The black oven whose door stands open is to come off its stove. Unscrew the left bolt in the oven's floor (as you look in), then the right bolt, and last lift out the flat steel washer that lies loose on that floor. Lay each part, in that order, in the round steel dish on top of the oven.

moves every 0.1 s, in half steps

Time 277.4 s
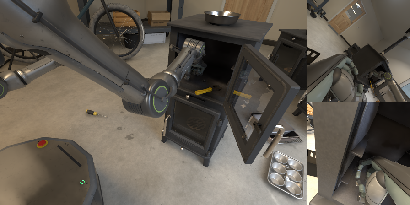C537 R548603448489597519561491579003t511541628i531570629m508553583r488549574l474548567e496564344 L446579452580500440440499420019t520470628i520418630m507449588r488452578l474453571e335590397

Rt512495500i489504500
Rt509498500i492501500
Rt504504499i497495499
Rt502509498i501491498
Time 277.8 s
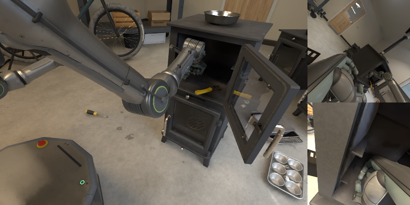C537 R548603448489597519561491579004t522540627i522570629m508553583r488549574l474548567e496564344 L446579452580500440440499420019t520470628i520418630m507449588r488452578l474453571e335590397

Rt501511497i502489497
Rt499509498i501492497
Rt498509497i501492496
Ri502492496
Rt497509496i503491496
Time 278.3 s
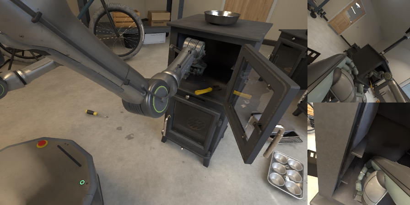C537 R548603448489597519561491579001t521542628i522569630m508553583r488549574l474548567e496564344 L446579452580500440440499420019t520470628i520418630m507449588r488452578l474453571e335590397

Rt496510496i503491496
Rt496511496i503490495
hold
Rt499512497i501491496
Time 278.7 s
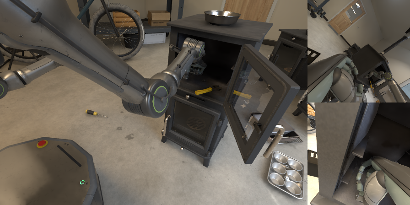C537 R548603448489597519561491579000t516543628i528566630m508553583r488549574l474548567e496564344 L446579452580500440440499420019t520470628i520418630m507449588r488452578l474453571e335590397

Rt499511497i499491496
Rt494502500i503500500
Rt493499499i504504500
Rt495498499i504507501
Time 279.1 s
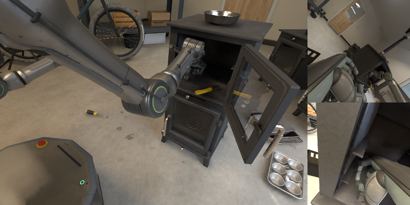C537 R548603448489597519561491579000t510545628i532564629m508553583r488549574l474548567e496564344 L446579452580500440440499420019t520470628i520418630m507449588r488452578l474453571e335590397

Rt500495500i499506500
Rt507494500i494506500
Rt511494501i489505500
R498498499t511497500i491502500
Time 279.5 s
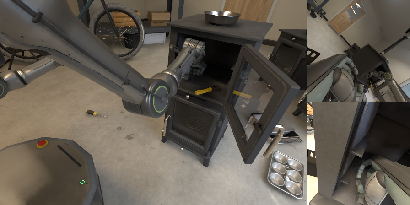C537 R548603448489597519561492579006t515539628i527573629m508553583r488549574l474548567e496564344 L446579452580500440440499420019t520470628i520418630m507449588r488452578l474453571e335590397

Rt507501499i495498499
Rt503507498i500492498
Rt501511497i501489497
Rt498509498i501491497
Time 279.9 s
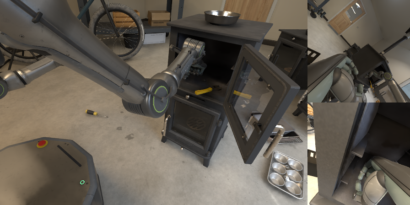C537 R548603448489597519561491579002t522541627i522569629m508553583r488549574l474548567e496564344 L446579452580500440440499420019t520470628i520418630m507449588r488452578l474453571e335590397

Rt498509497i501492497
Ri502492496
Rt498510496i503491496
Rt497510496i504491496
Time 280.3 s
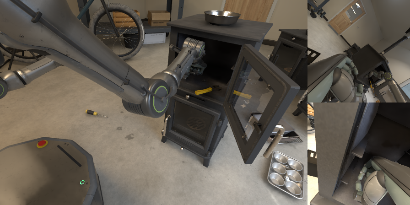C537 R548603448489597519561491579002t520541628i523569630m508553583r488549574l474548567e496564344 L446579452580500440440499420019t520470628i520418630m507449588r488452578l474453571e335590397

Rt496511496i503490496
Rt497511496i502490495
Rt499511497
Ri499491496
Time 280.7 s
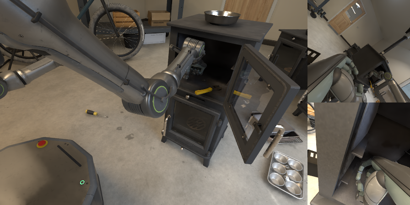C537 R548603448489597519561491579000t515543628i529565630m508553583r488549574l474548567e496564344 L446579452580500440440499420019t520470628i520418630m507449588r488452578l474453571e335590397

Rt496503500i502499500
Rt493500500i503502500
Rt494499500i504504500
Rt498496500i502505500
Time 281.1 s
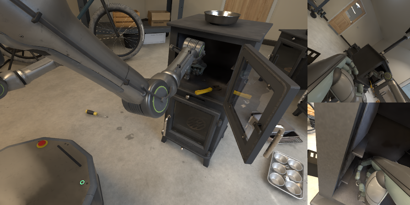C537 R548603448489597519561491579000t509544628i533566630m508553583r488549574l474548567e496564344 L446579452580500440440499420019t520470628i520418630m507449588r488452578l474453571e335590397

Rt505494500i496506500
Rt510494500i490506500
Rt512495501i489504500
Rt508499500i493500499
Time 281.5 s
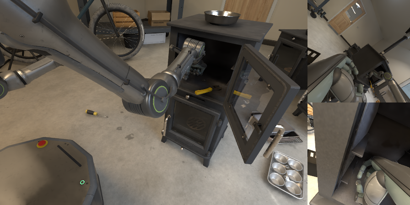C537 R548603448489597519561492579007t518538628i524573630m508553583r488549574l474548567e496564344 L446579452580500440440499420019t520470628i520418630m507449588r488452578l474453571e335590397

Rt504505498i498494498
Rt501510497i501490497
Rt501511497i502489497
Rt498509498
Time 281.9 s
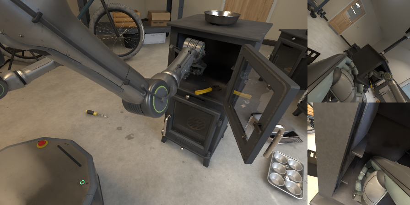C537 R548603448489597519561491579002t522541628i522569629m508553583r488549574l474548567e496564344 L446579452580500440440499420019t520470628i520418630m507449588r488452578l474453571e335590397

hold
Rt497509496i502491496
Rt497510496i503491496
Rt496510496
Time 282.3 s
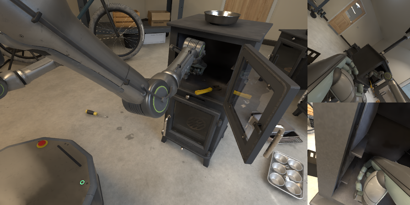C537 R548603448489597519561491579001t519542628i524568630m508553583r488549574l474548567e496564344 L446579452580500440440499420019t520470628i520418630m507449588r488452578l474453571e335590397

Rt497511496i502491495
Rt497511497i501491496
Rt499512497i501491496
Rt499512496i499491496
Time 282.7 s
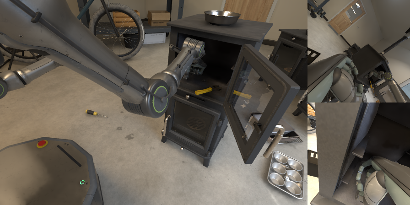C537 R548603448489597519561491579000t515543629i529565630m508553583r488549574l474548567e496564344 L446579452580500440440499420019t520470628i520418630m507449588r488452578l474453571e335590397

Rt494501499i503501499
Rt493499499i504506500
Rt495497500
Rt502495500i499506501
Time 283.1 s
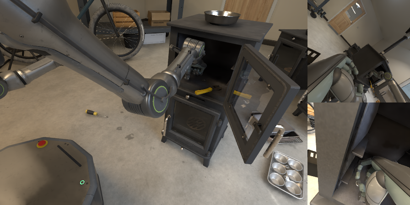C537 R548603448489597519561491579000t508544627i533567629m508553583r488549574l474548567e496564344 L446579452580500440440499420019t520470628i520418630m507449588r488452578l474453571e335590397

Rt508494500i492506500
Rt512494500i489505500
Rt510497500i492502500
Rt505502499i496497499
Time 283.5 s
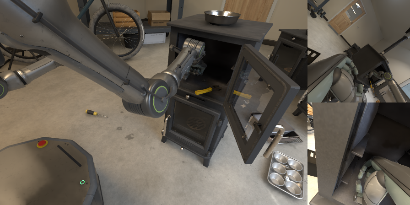C537 R548603448489597519561492579008t520538627i523573629m508553583r488549574l474548567e496564344 L446579452580500440440499420019t520470628i520418630m507449588r488452578l474453571e335590397

Rt502508498i500491498
Rt501511497i501489497
Rt499509498
Ri502492497
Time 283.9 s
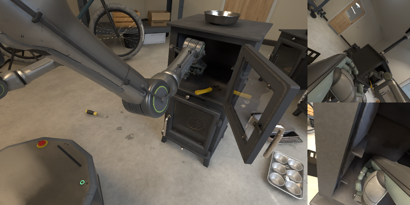C537 R548603448489597519561491579002t521541628i522569629m508553583r488549574l474548567e496564344 L446579452580500440440499420019t520470628i520418630m507449588r488452578l474453571e335590397

Rt498509497
Rt497510497i503491496
Rt496510496
Rt496511496i503490495
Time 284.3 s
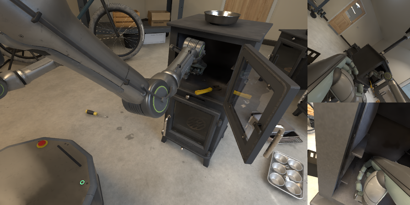C537 R548603448489597519561491579001t519542628i524568630m508553583r488549574l474548567e496564344 L446579452580500440440499420019t520470628i520418630m507449588r488452578l474453571e335590397

Rt497511496i502490495
Rt499512496i501490495
Rt500511497
Rt496502500i503499499
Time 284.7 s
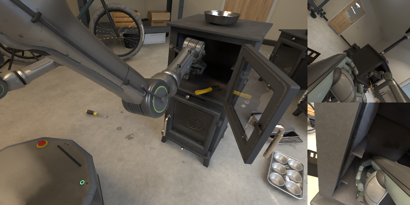C537 R548603448489597519561491579000t514544628i530565630m508553583r488549574l474548567e496564344 L446579452580500440440499420019t520470628i520418630m507449588r488452578l474453571e335590397

Rt494500500i504502500
Rt495498500i504503500
Rt499496500i500505500
Rt506494500i495506500
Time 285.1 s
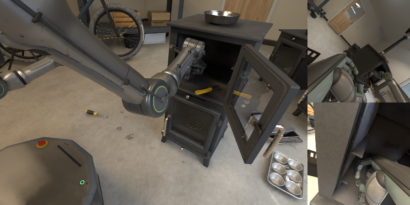C537 R548603448489597519561491579000t509543627i533568629m508553583r488549574l474548567e496564344 L446579452580500440440499420019t520470628i520418630m507449588r488452578l474453571e335590397

Rt511494501i490505500
Rt512495501i490503500
Rt507500499i494499499
Rt503506498i498493498
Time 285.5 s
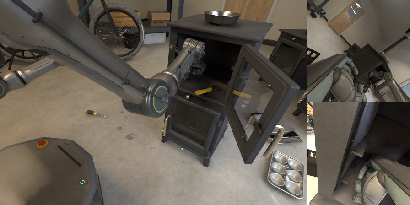C537 R548603448489597519561491579008t522537628i522573629m508553583r488549574l474548567e496564344 L446579452580500440440499420019t520470628i520418630m507449588r488452578l474453571e335590397

Rt501511497i501489497
Rt499510498i502490497
hold
Rt498509497
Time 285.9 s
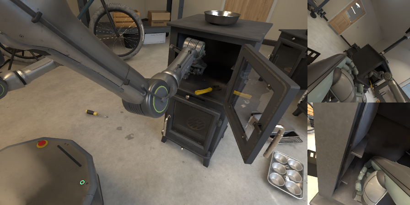C537 R548603448489597519561491579002t522541628i523569630m508553583r488549574l474548567e496564344 L446579452580500440440499420019t520470628i520418630m507449588r488452578l474453571e335590397

Rt497509496i502491496
Rt497510496i503491496
Rt496510496
Rt497511496i502491495
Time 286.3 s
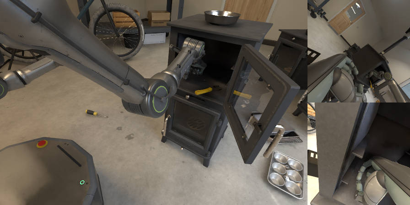C537 R548603448489597519561491579000t517542628i526567630m508553583r488549574l474548567e496564344 L446579452580500440440499420019t520470628i520418630m507449588r488452578l474453571e335590397

Rt497511497i501491496
Rt498512497i500491496
Rt495503500i503499500
Rt494501499i503502500
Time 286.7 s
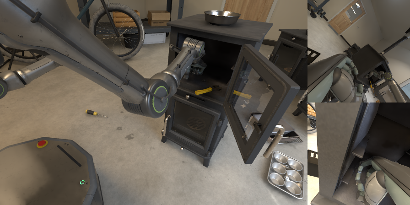C537 R547603448489597519561491579000t512544629i531564629m508553583r488549574l474548567e496564344 L446579452580500440440499420019t520470628i520418630m507449588r488452578l474453571e335590397

Rt494499499i504504500
Rt497497499i502504500
Rt503494500i497505499
Rt509494501i491506500
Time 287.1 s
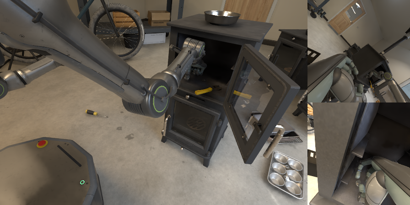C537 R548603448489597519561492579003t511541627i531570629m508553583r488549574l474548567e496564344 L446579452580500440440499420019t520470628i520418630m507449588r488452578l474453571e335590397

Rt512495501i489505500
Rt509498500i492501500
Rt505504499i497495499
Rt502509498i501490498
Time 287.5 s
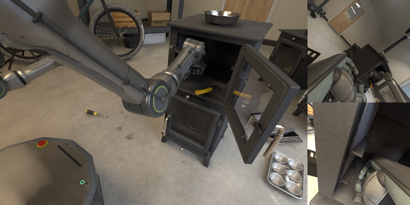C537 R548603448489597519561491579004t522540627i522570629m508553583r488549574l474548567e496564344 L446579452580500440440499420019t520470628i520418630m507449588r488452578l474453571e335590397

Rt501511497i502489497
Rt498509497
hold
Rt497509496i502492496
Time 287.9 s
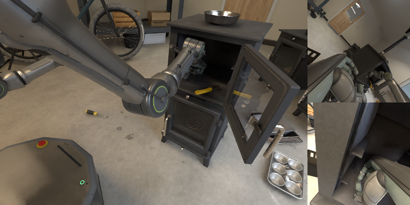C537 R548603448489597519561491579002t521541628i522569630m508553583r488549574l474548567e496564344 L446579452580500440440499420019t520470628i520418630m507449588r488452578l474453571e335590397

Rt497510496i503491496
Rt497511496
Rt497511496i502490496
Rt499511497i502491496
